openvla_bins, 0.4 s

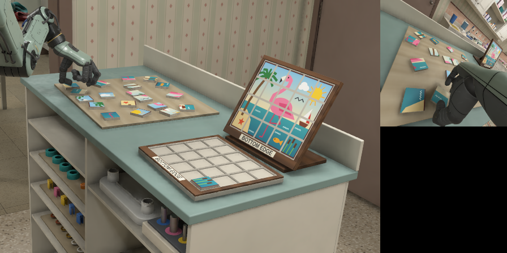R -390 -141 1960, -6 94 35, 100 7 -2, 30, tips 22 22 129, 22 90 131, 8 52 89, -14 49 79. Base. Camera 611, 7 -94 -35

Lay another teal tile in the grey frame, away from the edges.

127 142 134 128 128 128 66 128 128 128 128 128 128 128 128 128 128 128 128 128 128 128
